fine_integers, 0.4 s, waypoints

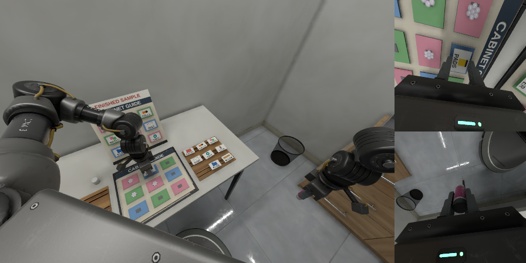R 410 -329 105, 0 0 -100, -71 71 0, 25. L 361 342 27, 0 0 -100, 68 74 0, 37. Base. Head 16 47. Camera 126 22 639, 66 19 -73, 28 -96 0
40981,-32931,10485,-12034,28973,-21,2486,36057,34194,2676,11399,29249,29,3728,0,0,0,2815,8189

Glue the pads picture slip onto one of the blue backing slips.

41015,-32955,10468,-12034,28977,-20,0,36294,34062,1920,11253,29266,-90,4928,4,0,1,2816,8186
